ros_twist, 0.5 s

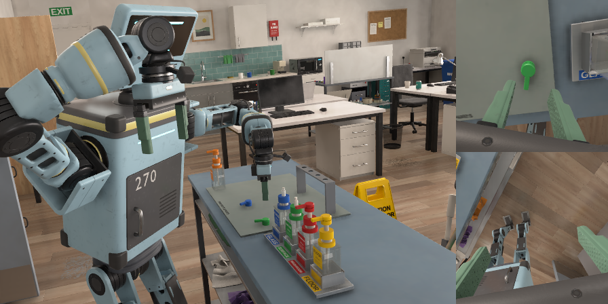R 361 -269 1335, 0 0 -100, 0 -100 0, 110. L 285 349 978, -1 0 -100, 40 -92 0, 42. Base. Camera 886 -922 1515, -49 84 -25, 87 48 -9

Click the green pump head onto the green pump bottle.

right_twist: {linear: {x: 0.000, y: 0.000, z: 0.000}, angular: {x: 0.00, y: 0.00, z: 0.00}}
right_gripper: {position: 0.110}
left_twist: {linear: {x: -0.012, y: 0.009, z: -0.126}, angular: {x: 0.00, y: 0.01, z: -0.10}}
left_gripper: {position: 0.042}
cmd_vel: {linear: {x: 0.000, y: 0.000}, angular: {z: 0.000}}
